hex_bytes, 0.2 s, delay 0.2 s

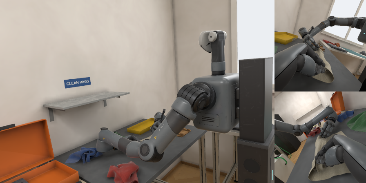R 132 458 1213, 41 38 -83, -89 -5 -46, 0, tips 15 43 124, 24 49 125, 6 55 127, -13 48 120. L -17 466 1053, 87 44 -24, -39 29 -88, 0, tips 16 -42 124, 24 -55 126, 6 -51 127, -13 -48 121. Base. Camera 502, -1 13 99, 100 8 0

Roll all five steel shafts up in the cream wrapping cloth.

7EF80A7D9800800800FFF8008008008008008008008008008008008007EC7FB7DC800800800FFF800800800800800800800800800800800800800800800
